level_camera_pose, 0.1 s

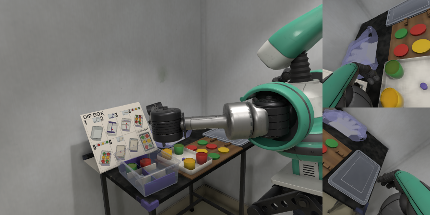R 560 342 1238, -1 100 1, -66 -1 75, 96, tips 15 -12 123, 21 106 124, 4 106 125, -13 107 122, -28 104 102. L 0 444 1072, 0 100 -1, -25 -1 -97, 62, tips 14 -8 124, 24 -86 125, 7 -86 125, -10 -40 66, -21 -38 59. Base. Camera 1341, -1 24 97, 100 5 0
R640586559499600501434499575096t500500500i500500500m500500500r500500500l500500500 L500611518500600499475499403062t500500500i500500500m500500500r500500500l500500500 B500500500

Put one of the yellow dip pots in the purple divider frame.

L500618518500600500475500403064t500501500i500499500m500499500l501500499
